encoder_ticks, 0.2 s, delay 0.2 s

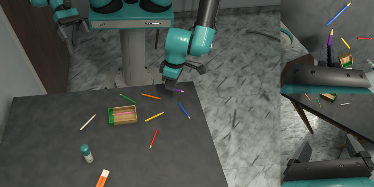R joints 21 18 139 121 30 -12, 451 -233 950, 69 42 -59, 64 -74 22, 94. L joints 0 46 88 151 -38 85, 692 155 883, 19 -4 -98, 89 -42 19, 6. Camera 1254 27 1564, -61 1 -79, 2 100 -1
2288,2251,3629,3420,2385,1914,94,2046,2575,3049,3767,1618,3014,6

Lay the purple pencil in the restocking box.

2288,2251,3629,3420,2385,1915,94,2027,2579,3043,3769,1639,2831,0
